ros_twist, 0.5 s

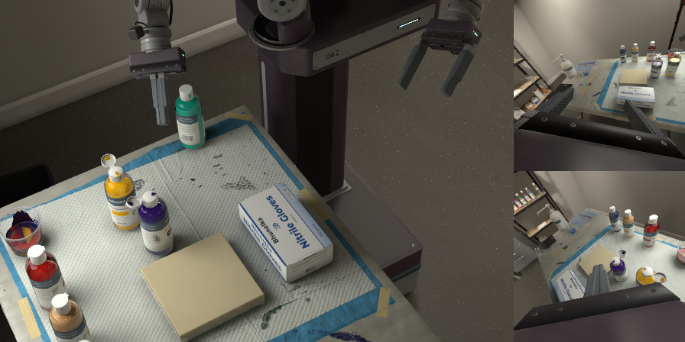R 125 -518 1067, 71 -32 -62, -51 -84 -16, 0. L 388 -45 1135, 40 -79 -46, -88 -19 -43, 110. Camera 1376 -936 2306, -60 31 -74, 49 87 -4

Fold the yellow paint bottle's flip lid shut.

right_twist: {linear: {x: -0.134, y: -0.052, z: -0.123}, angular: {x: -0.03, y: 0.22, z: -0.62}}
right_gripper: {position: 0.000}
left_twist: {linear: {x: 0.000, y: 0.000, z: 0.000}, angular: {x: 0.00, y: 0.00, z: 0.00}}
left_gripper: {position: 0.110}
